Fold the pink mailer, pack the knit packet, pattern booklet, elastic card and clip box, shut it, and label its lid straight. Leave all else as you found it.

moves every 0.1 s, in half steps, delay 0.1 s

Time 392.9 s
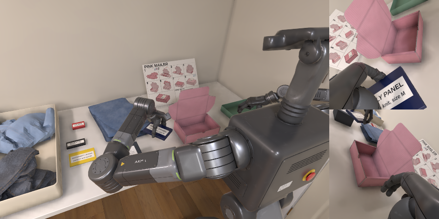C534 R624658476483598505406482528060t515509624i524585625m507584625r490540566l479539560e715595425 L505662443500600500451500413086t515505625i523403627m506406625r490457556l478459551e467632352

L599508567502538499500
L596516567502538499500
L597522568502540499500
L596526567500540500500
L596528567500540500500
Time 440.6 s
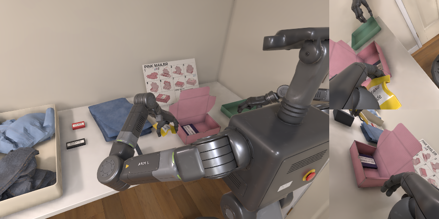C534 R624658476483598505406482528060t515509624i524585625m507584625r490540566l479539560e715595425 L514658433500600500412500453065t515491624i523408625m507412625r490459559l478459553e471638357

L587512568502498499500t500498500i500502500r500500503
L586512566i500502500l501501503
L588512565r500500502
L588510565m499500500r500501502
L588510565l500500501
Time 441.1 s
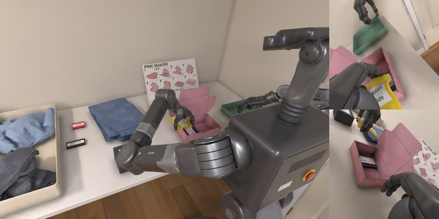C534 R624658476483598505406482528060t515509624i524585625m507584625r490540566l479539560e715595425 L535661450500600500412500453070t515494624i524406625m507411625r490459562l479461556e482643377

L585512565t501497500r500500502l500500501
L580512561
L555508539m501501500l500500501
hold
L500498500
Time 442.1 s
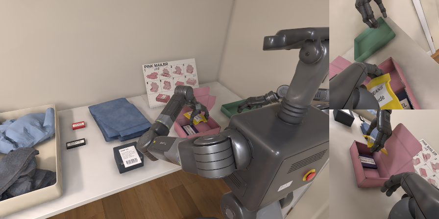C534 R624658476483598505406482528060t515509624i524585625m507584625r490540566l479539560e715595425 L555664466500600501412501453072t515495624i524406625m507411625r490459564l479461558e497643394

Lt501485499i499509501m499506500l501500497
Lt500489500i500506501r500500497
Lt499495500i500503501m500502500r500500497l501499498
Lt499499500i500501500m501500500l500499498
Lt499500500i500501500r499499498
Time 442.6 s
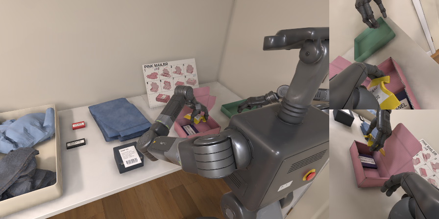C534 R624658476483598505406482528060t515509624i524585625m507584625r490540566l479539560e715595425 L555664465500600501412501453061t516488624i523410626m506414625r490459561l479460555e496643393

L499512506i500501500m500499500r499499500
L500536517t500499500i500501500r500500502l500500502
L501558522i500501500r500500503
L500568514l500501503
L499572506r500500502
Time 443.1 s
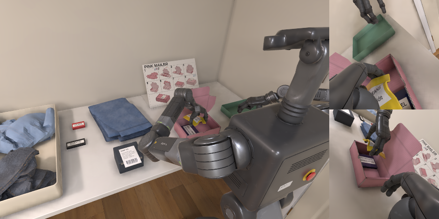C534 R624658476483598505406482528060t515509624i524585625m507584625r490540566l479539560e715595425 L555670468500600500412501453070t515494624i524406625m506411625r490459561l478460555e498645394

L499574498t501495500
L499562498501500502500t501494500i499505501m500502500
L499544498t501493500r500500499l501499499
L499528498i499504501r500500498
L499522498t500495501
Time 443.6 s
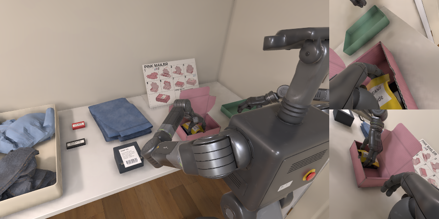C534 R624658476483598505406482528060t515509624i524585625m507584625r490540566l479539560e715595425 L555686469500600500412500453069t515493624i523407625m506411625r490459563l478460557e501650391

L499516498t500496500i500503500m500501500
Li500503500r500500501
Lt500492500i500505501m500502500
Lt500490500i500505501m500503500r500499499l500500499
Lt500492501i500504501m500502500r500499498l500500498
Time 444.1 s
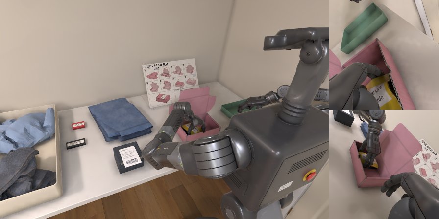C534 R624658476483598505406482528060t515509624i524585625m507584625r490540566l479539560e715595425 L555689469499600501412500453070t515494624i524406625m506412625r490459562l479460556e502651390

Lt500495500i500503500m500501500r500500498l500500499
Lt500499500i500501500m500499500r500501501
Lt500501500i500499500l500500501
Lt500502500i500498500m500498500
Lt500502500i500499500m500498500
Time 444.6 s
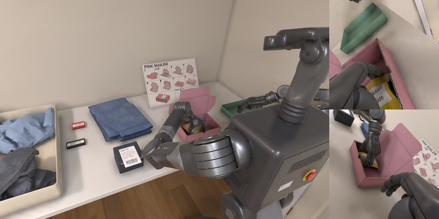C534 R624658476483598505406482528060t515509624i524585625m507584625r490540566l479539560e715595425 L555689469499600501412500453071t515494624i524405625m506411625r490459561l479460555e502651390

Lt500502500i500499500m500498500
Lt500506500i499496501m500494500r500500501l501500501
Lt500512500i499492500m500488500r500500502l500500502
Lt501513499i499493499m500485499
Lt501511498r500500502l500500502
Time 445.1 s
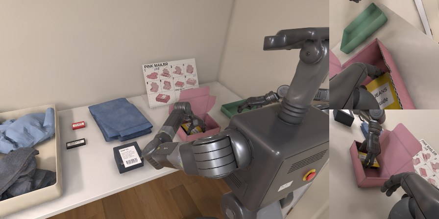C534 R624658476483598505406482528060t515509624i524585625m507584625r490540566l479539560e715596425 L555689469499600500412500453089t515504624i523397625m506403626r490459562l479460556e502651390

Lt501507497i500499499m500498499r500500502
Lt500502499i501501500m500503500
Lt499497501i501502501r500500502l500501501
Lt499496502i500502501
Lt500496502
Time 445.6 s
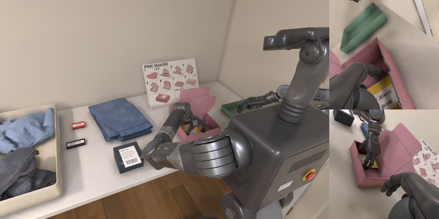C534 R624658476483598505406482528060t515509624i524585625m507584625r490540566l479539560e715595425 L555689469500600501412500453096t515513622i524394624m506396625r490459565l478460558e502651390

Ll501500501
hold
hold
R472472520502508503500 L499454498t500492501i500507500m500506500
R444446542504514509500 L499412498t500489501i500512500m500512500
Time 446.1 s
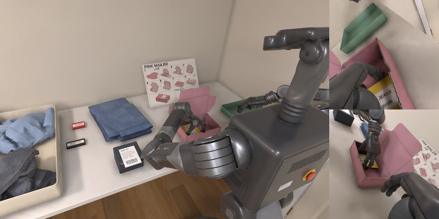C534 R624658477483598505406482529060t515509624i524585625m507584625r490540566l479539560e715595425 L555689469500600500412500453096t515510624i523397625m506397625r490459566l479461560e502651390

R427428556506518513500 L497384490t500487500i500512500m500513500
R426428558507520510500 L495394476t500499500i501500500m500501500
R426428558507520510500 L488414462499498498500t500494500i500502500m500503500r500500498l500500499
R424428556508520511500e455524561 L474438452499494498500t500497500i500503500m500503500r500501500l500501500
R426430555506520513500 L443462447499484498500i500503500m500503500
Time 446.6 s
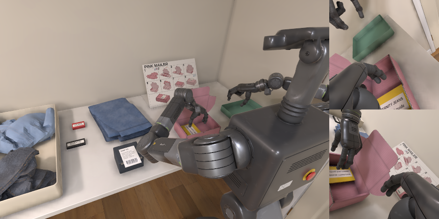C534 R606642490476596513413473541060t515509624i524585625m507584625r490540566l479539560e708603436 L554666464500600501412500452075t515498625i524408625m506408625r490459566l479461559e497645392

R426428555508520511500 L413478449500474500500t500493500i500504500m500504500r500500498l500500499
R426430555507520510500 L393492453500468500500t500501500i500501500m500501500r499500500l500499500
R426428555508520511500 L391496460500468500500t500496500i500503500m500503500r500500499
R428430554506522513500 L392498461498468501500t500502500i501500500m500500501r500500501l500500501
R433434550506520513500 L393498463498466501500i501500500m500500501
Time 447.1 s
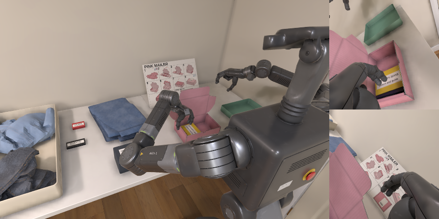C534 R588625504469593522424462553060t515509624i524585625m507584625r490540566l479539560e694607451 L532662453500600501425501434065t515493625i524412625m506412625r490460565l479460559e483644376

R454454532505512507500 L393500463500466500500i500499500m500499500
R480478514504506502500 L392498461500468500500
Ri500499500 L391498460500468500500
L392498461500468500500
L393498463500466500500
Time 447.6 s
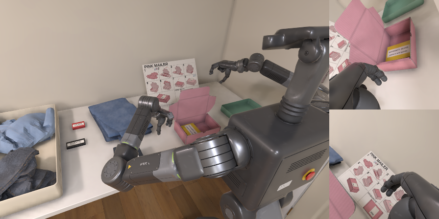C534 R580618510468591527430458558060t515509624i524584625m507584625r490540566l479539560e684608458 L506662444500600501446501416067t515494625i524412625m506411625r490460566l479461560e473641356

L393500463498466501500
L390500463498466501500
L393498463500468500500
R500498497 L393498463500468500500
L393498463500468500500
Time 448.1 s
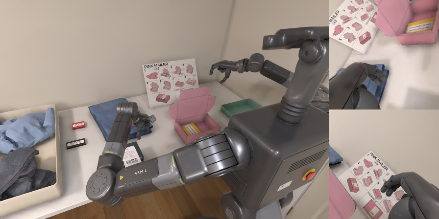C534 R580618510468591527430458558059t515509624i524584625m507584625r490540566l479539560e684608458 L480662435500600500472500404067t515494625i524412625m506411625r490460566l479461560e468634339

L393498463500466500500
L393498463500466500500
L393498463498466501500
L393498463498468501500
L393498463500468503500
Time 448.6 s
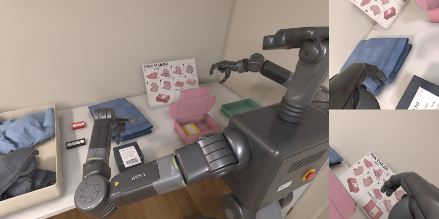C534 R580618510468591527430458558059t515509624i524584625m507584625r490540566l479539560e684608458 L454662425500600500500500400067t515494625i524412625m506411625r490460566l479461560e466627327

L396500464501468502500
L394498465501466502500
L394498465500466500500
L393496463498466501500
L393498463498468501500
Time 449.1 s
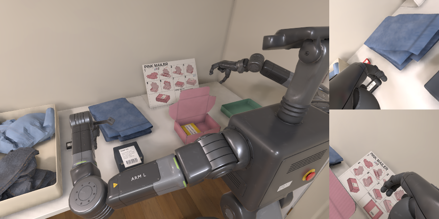C534 R580618510468591527430458558059t515509624i524584625m507584625r490540566l479539560e684608458 L428662416500600500527500404067t515494625i524412625m506411625r490460566l479461560e465622322

L393498463498468501500
L394498465501468502500
L394496465501466502500
L402498466500468503500
L438498478498480501500
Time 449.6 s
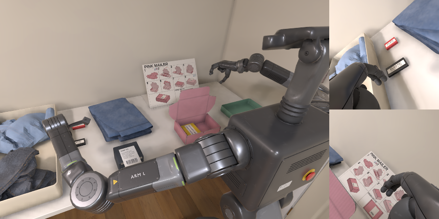C534 R580618510468591527430458558059t515509624i524584625m507584625r490540566l479539560e684608458 L401662407500600501552500415067t515494625i524412625m506411625r490460566l479461560e464622327

hold
hold
L503496500
hold
hold
hold
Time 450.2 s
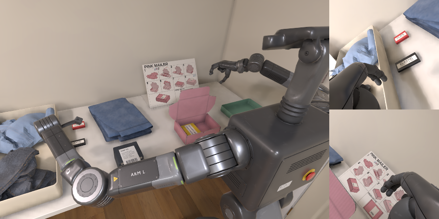C534 R580618510468591527430458558059t515509624i524584625m507584625r490540566l479539560e684608458 L396662405500600500557500418067t515494625i524412625m506411625r490460566l479461560e463622331

hold
R506498501 L506496501
hold
L504494499
R504500499
L502496499500498500500
hold
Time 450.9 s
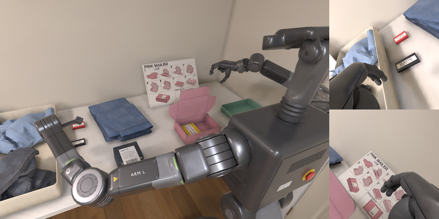C534 R581618510468591527430458558059t515509624i524584625m507584625r490540566l479539560e684608458 L396662405500600500557500418067t515494625i524412625m506411625r490460566l479461560e463622330

B502502496
B508508482
B517516464
B523521451
B524522451
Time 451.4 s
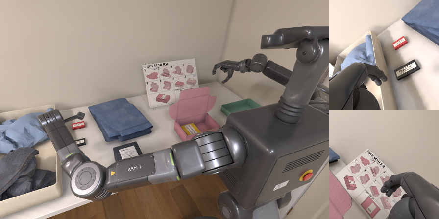C534 R586618511469590529434457561059t515509624i524584625m507584625r490540566l479539560e685608455 L395661416499600500554501416067t515494625i524412625m506411625r490460566l479461560e458622339

B519518461
B509509480
hold
hold
hold
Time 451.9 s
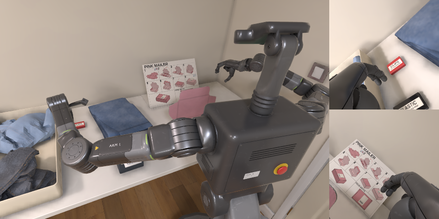C534 R590618517473591532440458569059t515509624i524584625m507584625r490540566l479539560e685608447 L391663444500600499544499410067t515494625i524412625m506411625r490460566l479461560e446622357

hold
L495508506
hold
hold
hold
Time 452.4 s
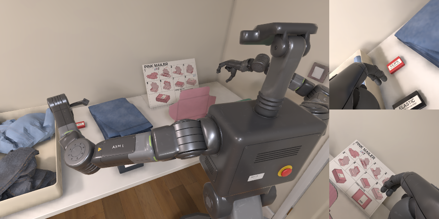C534 R591618516473591532440458568059t515509624i524584625m507584625r490540566l479539560e685608448 L392663443500600500544500410067t515494625i524412625m506411625r490460566l479461560e447622358

hold
hold
L500530500
L501562502
L501582502
